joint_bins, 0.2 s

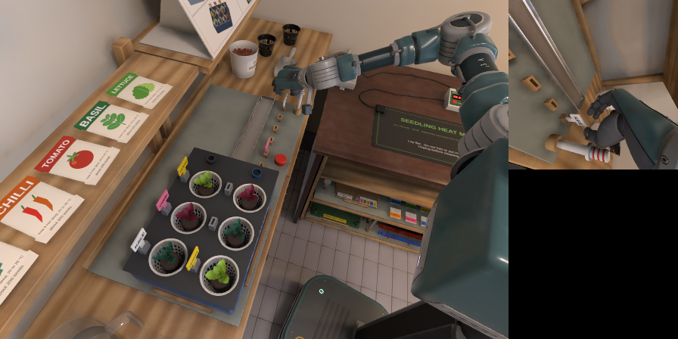R joints 91 76 -114 105 28 -49 39, 553 -438 94, 14 -54 -83, 98 20 3, 23, tips 15 28 124, 24 66 125, 7 66 125, -10 40 66, -22 39 60. Torso joints 691. Base. Camera 277 320 731, 26 -53 -81, -87 -50 5

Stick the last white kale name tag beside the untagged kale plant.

123 126 128 126 123 130 133 41 128 131 128 128 125 128 128 125 128 128 128 128 128 128 128 128 128 128 128
